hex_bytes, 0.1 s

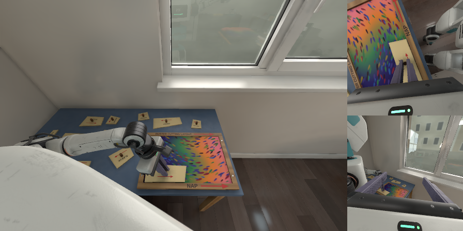R 435 63 -89, -47 13 87, 88 8 46, 128. L -36 542 190, 29 95 -7, -24 0 -97, 12. Base. Head 26 46. Camera 583, 0 72 70, 100 0 0

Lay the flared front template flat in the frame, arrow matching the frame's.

8008008008008008000007ED81780B800800800FFF800800800800800
